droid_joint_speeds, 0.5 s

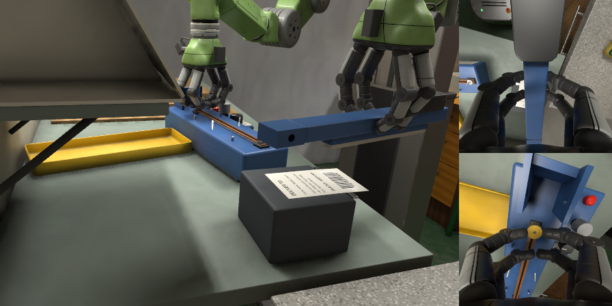R joints -21 9 37 67 121 149 -54, 518 -19 75, -1 3 -100, -96 -26 0, 20, tips 19 -18 131, 18 18 129, -18 8 128, -18 -9 128. L joints 26 -7 82 39 117 151 1, 483 396 160, 0 0 -100, 1 100 0, 29, tips 19 22 146, 18 -23 146, -18 -23 146, -18 22 146. Torso joints 819. Base. Camera 926 731 292, -50 -79 -35, -85 52 5

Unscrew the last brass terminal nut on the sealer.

[0.01, 0.13, -0.24, 0.15, -0.02, 0.01, 1.08, 0.99, 0.000, 0.009, -0.002, 0.000, -0.013, 0.000, 0.000, -0.006, 0.000, 0.000, 0.005, 0.000, 0.00, -0.01, 0.01, 0.00, 0.00, 0.00, 0.00, 0.89, 0.000, 0.000, 0.000, 0.000, 0.000, 0.000, 0.000, 0.000, 0.000, 0.000, 0.000, 0.000, 0.000, 0.000, 0.000, 0.000]
